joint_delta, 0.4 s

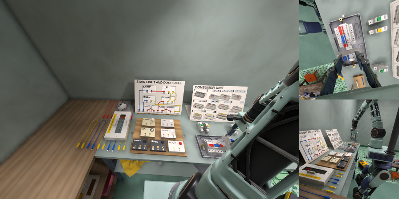R joints 47 22 -1 114 0 43 -137, 322 -327 141, 0 -2 -100, 100 -1 0, 44. Torso joints 351. Base. Camera 5 139 696, 76 4 -65, 5 -100 0

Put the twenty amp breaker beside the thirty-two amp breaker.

R507511504506508484491488 B500500500
